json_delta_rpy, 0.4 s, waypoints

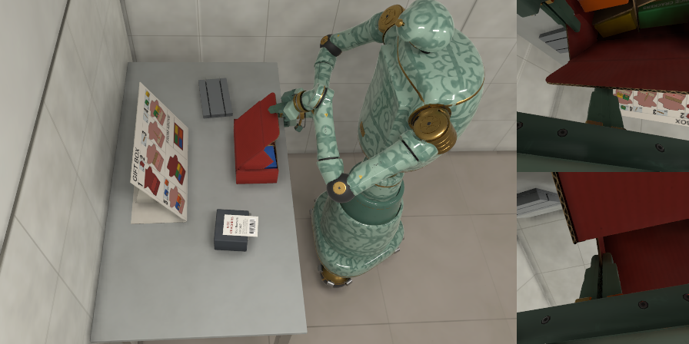R 498 -116 976, 99 0 -12, 0 100 -1, 3. L 481 -18 1111, 64 -37 -67, 50 86 0, 0. Base. Camera 671 1080 2352, -8 -56 -83, -100 7 5

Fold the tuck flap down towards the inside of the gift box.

{"right": {"position": {"x": 0.7, "y": 0.3, "z": -1.4}, "rotation": {"roll": -0.4, "pitch": 0.4, "yaw": -0.1}, "grip": 0.03}, "left": {"position": {"x": -19.6, "y": 0.3, "z": -19.5}, "rotation": {"roll": -1.6, "pitch": -2.7, "yaw": -0.1}}}
